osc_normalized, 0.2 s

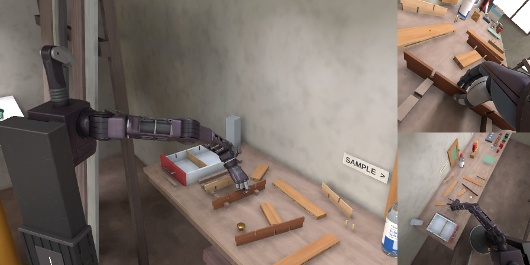R 397 -595 907, 11 -8 -99, -57 -82 0, 15, tips 13 25 104, 20 53 106, 6 53 106, -8 33 55, -18 33 50. Base. Camera -912 -982 1796, 83 37 -41, 39 -92 -5

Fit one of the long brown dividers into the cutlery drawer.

[0.000, 0.000, 0.000, 0.000, 0.000, 0.000, 0.89, 0.000, 0.010, -0.005, 0.005, -0.012, 0.001, 0.000, -0.006, 0.001, 0.000, 0.000, 0.000, 0.000, 0.000, 0.000, 0.000, 0.000, 0.000]
